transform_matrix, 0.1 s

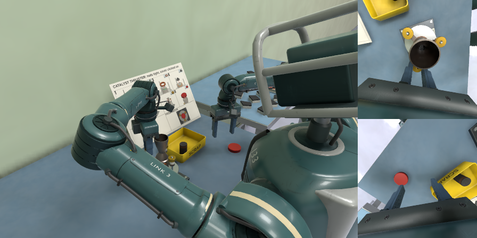R 386 -285 107, 0 1 -100, 50 86 1, 68. L 485 35 160, 1 0 -100, -87 49 0, 22. Base. Camera -29 497 672, 55 -67 -50, -77 -64 0
right matrix: -0.864 0.503 -0.001 0.386 0.503 0.864 0.007 -0.285 0.004 0.006 -1.000 0.107; gripper: 0.068
left matrix: -0.491 -0.871 0.006 0.485 -0.871 0.492 0.004 0.035 -0.006 -0.003 -1.000 0.160; gripper: 0.022
base: 0.000 0.000 0.000

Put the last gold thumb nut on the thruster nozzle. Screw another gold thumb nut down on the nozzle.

right matrix: -0.934 0.356 -0.001 0.372 0.356 0.934 0.000 -0.313 0.001 0.000 -1.000 0.087
left matrix: -0.492 -0.871 0.005 0.485 -0.871 0.492 0.004 0.036 -0.006 -0.003 -1.000 0.160; gripper: 0.012
